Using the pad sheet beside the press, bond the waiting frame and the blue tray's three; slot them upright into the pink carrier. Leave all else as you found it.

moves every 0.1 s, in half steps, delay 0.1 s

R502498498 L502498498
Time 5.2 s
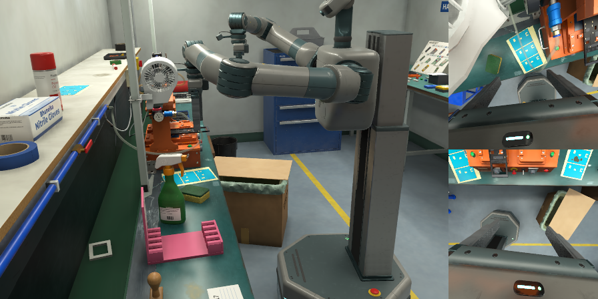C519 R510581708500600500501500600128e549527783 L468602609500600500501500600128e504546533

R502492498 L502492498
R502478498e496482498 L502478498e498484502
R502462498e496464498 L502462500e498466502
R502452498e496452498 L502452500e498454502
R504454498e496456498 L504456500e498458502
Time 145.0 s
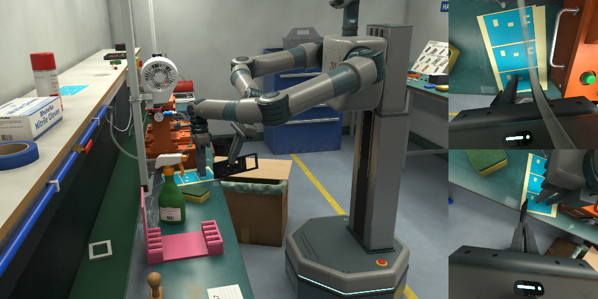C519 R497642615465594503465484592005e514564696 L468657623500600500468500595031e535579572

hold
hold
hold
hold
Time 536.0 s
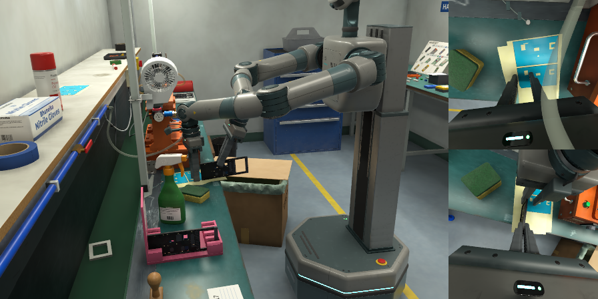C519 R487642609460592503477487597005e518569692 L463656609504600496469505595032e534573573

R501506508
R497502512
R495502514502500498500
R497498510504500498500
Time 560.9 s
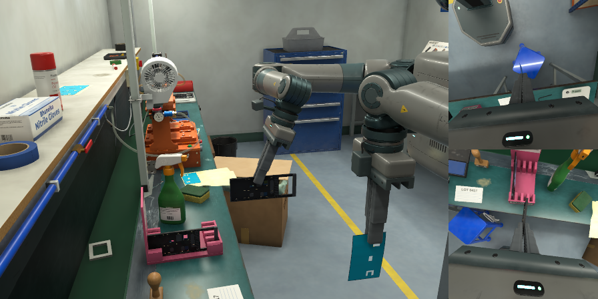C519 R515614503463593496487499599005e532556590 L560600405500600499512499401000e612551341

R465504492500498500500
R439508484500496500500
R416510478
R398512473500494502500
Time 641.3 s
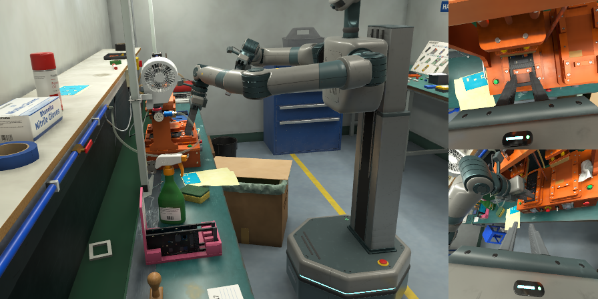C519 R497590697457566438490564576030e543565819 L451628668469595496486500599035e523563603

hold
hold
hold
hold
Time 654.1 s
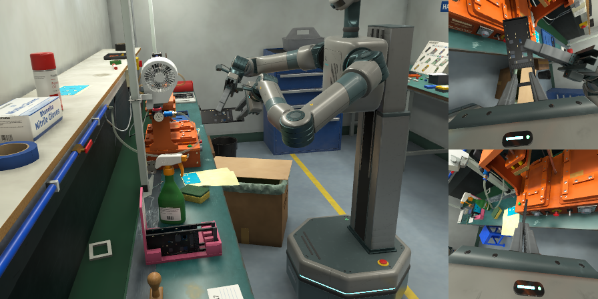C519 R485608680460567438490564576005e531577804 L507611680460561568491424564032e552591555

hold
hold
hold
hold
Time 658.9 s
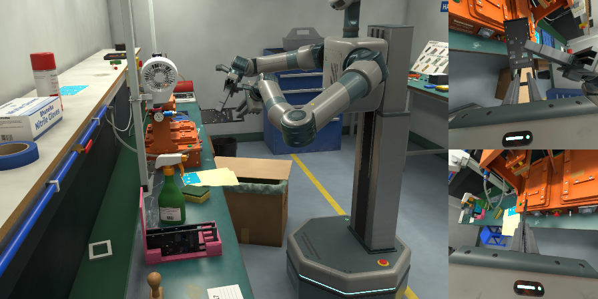C519 R485608680460567437489565575005e531577804 L507610679460561568491423564020e552591554

L491476424483500491503
L480494411473500486500
L469512402464500478500
L463522398460500475500
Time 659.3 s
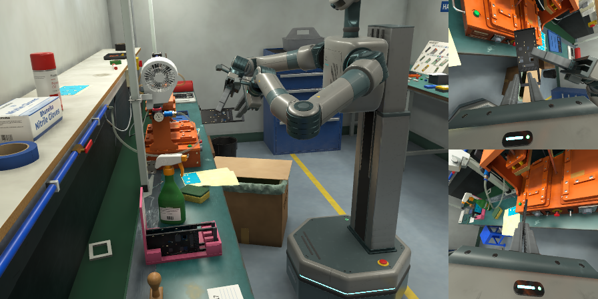C519 R485608680460567437489565576005e531577804 L505607667463569562487430571023e555582547

L461524396458500475503e484430499
L463524396456500475500
R505498492504500500500 L463524396456500475500
R512500475514500501500 L463524394456500475500
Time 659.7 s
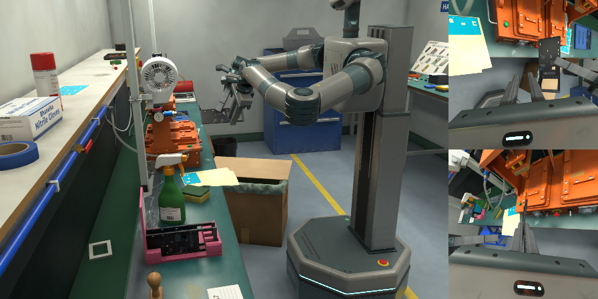C519 R485608680460567437489565576005e531577804 L499611650474586544479450584026e553571546

R521504452526500504500 L461524394456500475503
R527506432539500507500 L459524393456500475500
R533506420545500509500e412452348 L455530395458500475500
R536504415551502509500 L447540397460500477500
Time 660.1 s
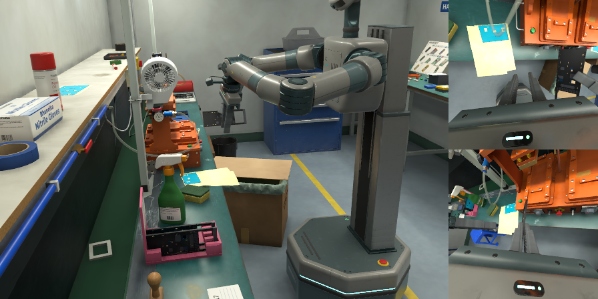C519 R488609673459574447488553584005e524575794 L492616634487597522474475593029e549564549

R536502415551502509500 L438550408465500480500
R538500415553502508500 L429560425471500484500
R536502411551500509500 L424568443477498490503e460514557
R536506405551500509500 L421574461e462524557
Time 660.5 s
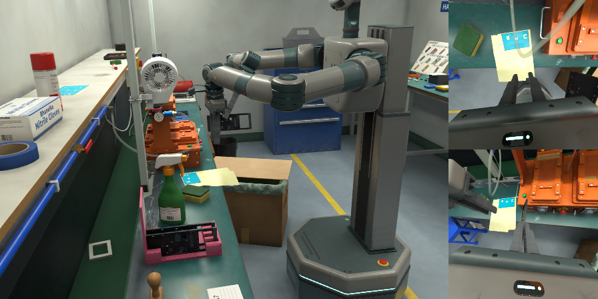C519 R493610659455584470487527595005e511565766 L482624620499600505473495596029e544563556

R533514398547498509500 L420580473e464528557
R528524386543496507500 L419582481496500502500
R522534378534492506500 L417582486
R511546373526488502500 L417582488
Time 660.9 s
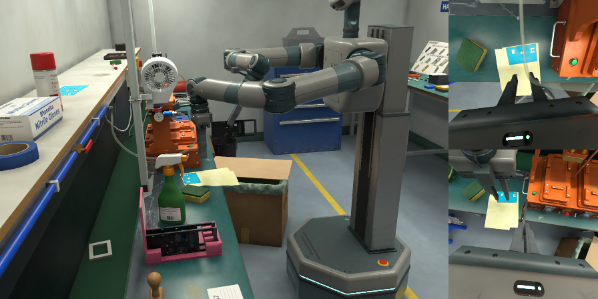C519 R498613642452587492485501599005e507557733 L469636615501600500472500596032e538566564

R503556373516486499500 L427576489
R495566372508484497500e534528381 L439568490
R484570377502484496500 L455556489
R472574384500486494500 L471546488
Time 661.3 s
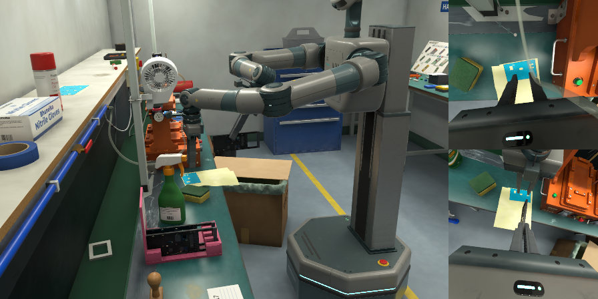C519 R499621621452588498478491597005e512559708 L458645615493600501476497597032e535571571

R460568407498488494500
R449556433498492494500
R445544458498494496500
R446534476498496496500
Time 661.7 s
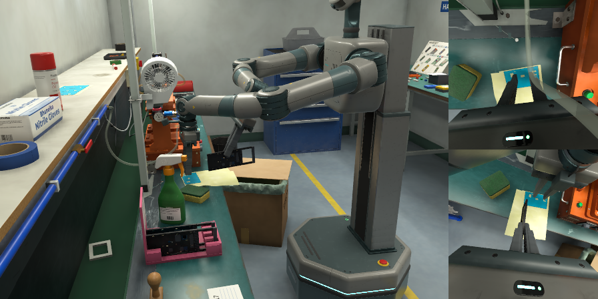C519 R492632606456590496473491596005e517565695 L455651613494600500475499597032e534574573

R457524487
R474516494498500498500
R486506499
L500496502
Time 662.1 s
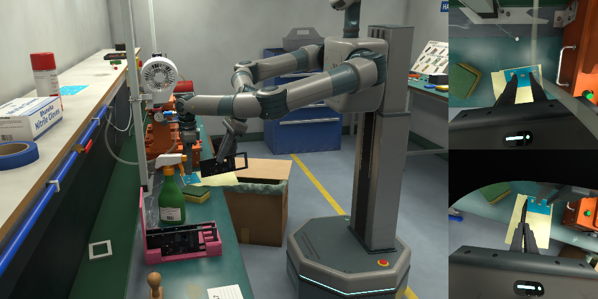C519 R486636604457590495471492595005e519568692 L455651613495600499474499597032e534574574

R498498502500500500500
hold
hold
hold
Le484490529
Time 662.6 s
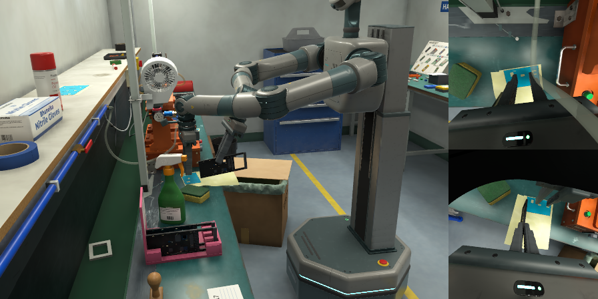C519 R485636604458590495472492596005e519568692 L455651613496600499474499596032e534574575

Le484474527
Le482460527
L500494502e480454529
Le480454531
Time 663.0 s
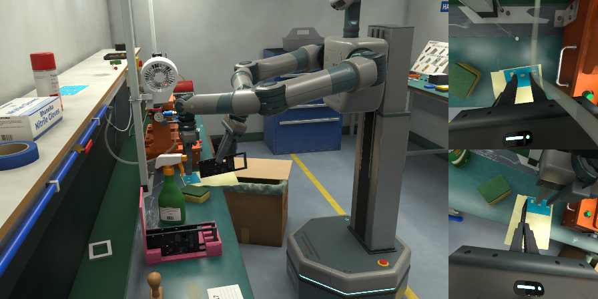C519 R485636604458590495472492596005e519568692 L455651613496600499474500596032e533571575

Le480454533
Le480454535
Le479458540
Le479460544
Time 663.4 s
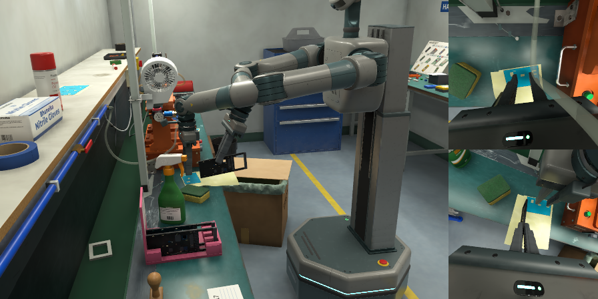C519 R485636604458590495472492596005e519568692 L455651613496600499474499596032e532562576

R500506502500502500500 L498502504501496488500e479480550
R500518502500508498500e507510489 L499518508501496486500
R500526504500510498500e509514483 L497526510501496484500
R498526504500510498500 L499530510501496484500
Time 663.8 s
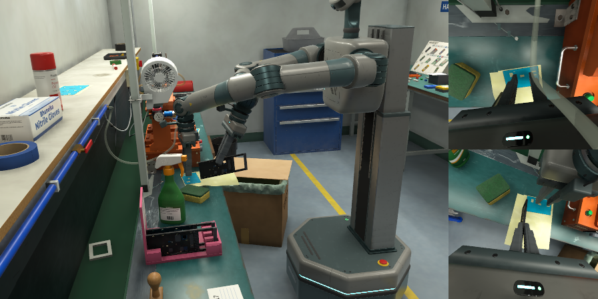C519 R485638604458591496474492596005e519569691 L455652614498600500473500596032e530557579

R500526504500506498500 L502530506
R500520502 L504526506
R502512502 L504518504
R502506502
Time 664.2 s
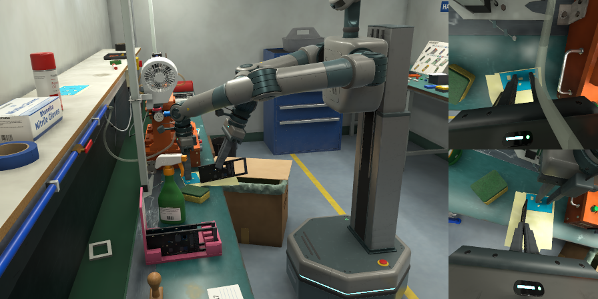C519 R485642604459591498477492597005e520571690 L454656614501600500472501596032e528560584

L504510502502498494497
R500502502
L504510502
hold
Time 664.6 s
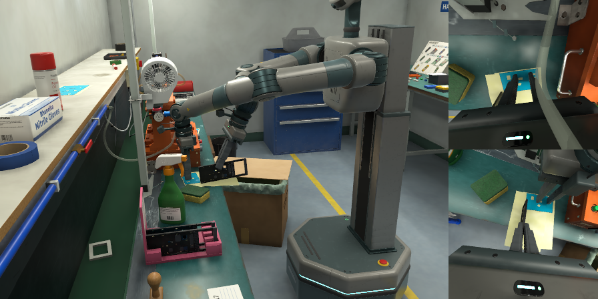C519 R485642604458591497477492597005e520572690 L454657614501600500472500596030e528561585

hold
hold
hold
hold
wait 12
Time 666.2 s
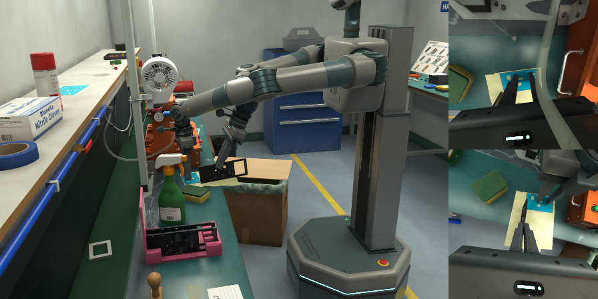C519 R485642604458591497477492597005e520572690 L454657614502600500472500596030e528561585

hold
hold
hold
hold
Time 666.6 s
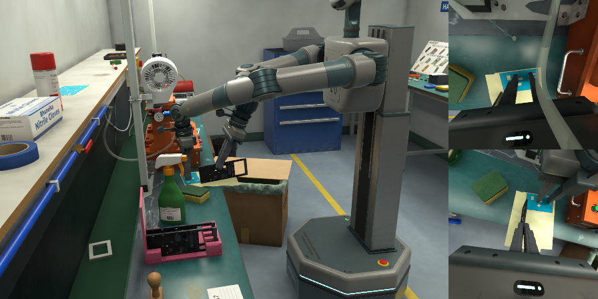C519 R485642604458591497477492597005e520572690 L454657614502600500472500596030e528561585

hold
hold
hold
hold
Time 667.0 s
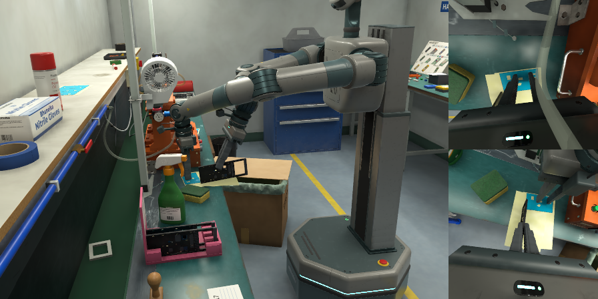C519 R485642604458591497477492597005e520572690 L454657614502600500472500596030e528561585

hold
hold
hold
hold
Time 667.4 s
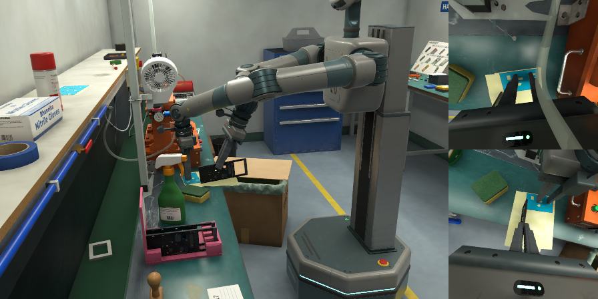C519 R485642604458591497477492597005e520572690 L454657614502600500472500596030e528561585

R498502504
R497502508500502498500
R495502510502502500500
R495500512506502500500
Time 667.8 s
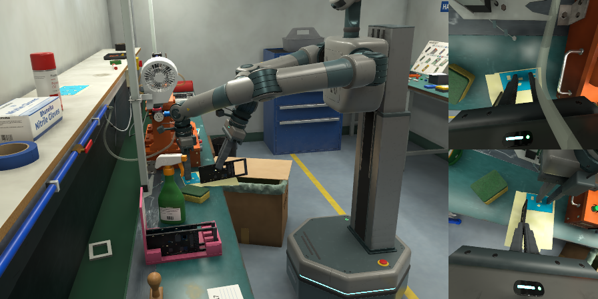C519 R485642604458591497477492597005e520572690 L454657614502600500472500596030e528561585

R497500510
hold
hold
hold
hold
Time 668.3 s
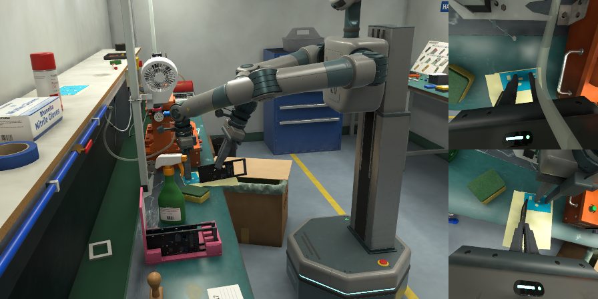C519 R485643605458591500477490597005e520571690 L454657614502600500472500596029e528561585

hold
hold
hold
hold
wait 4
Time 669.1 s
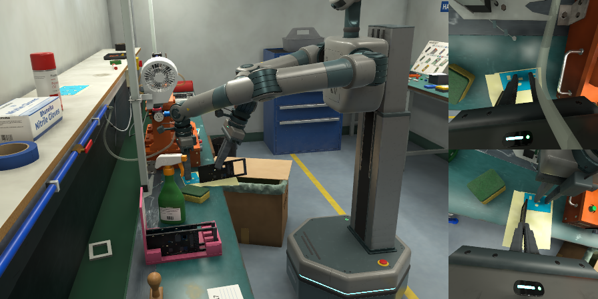C519 R484643605458591500477490597005e520571690 L454657614502600500472500596029e528561585

hold
hold
hold
hold
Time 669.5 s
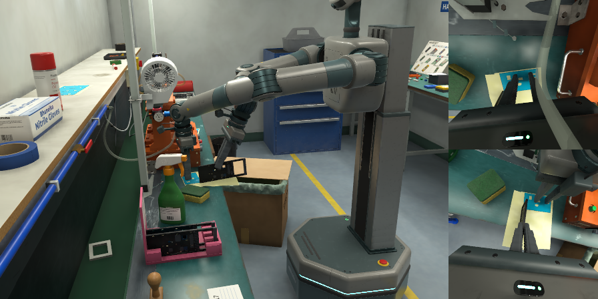C519 R484643605458591500477490597005e520571690 L454657614502600500472500596029e528561585

hold
hold
hold
hold
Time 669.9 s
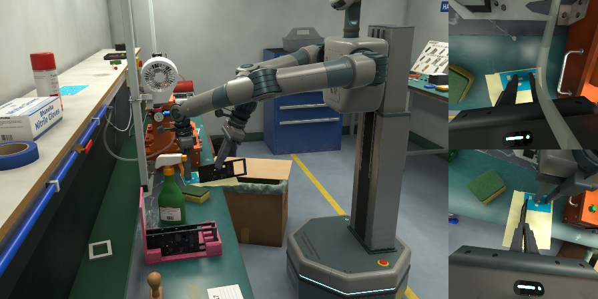C519 R484643605458591500477490597005e520571690 L454657614502600500472500596029e528561585

hold
hold
hold
hold
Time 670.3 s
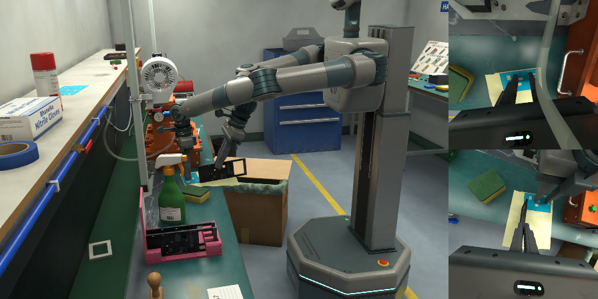C519 R484643605458591500477490597005e520571690 L454657614502600500472500596029e528561585

hold
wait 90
R504498500 L504502502
R508496499 L502494502
R514494499 L500488502
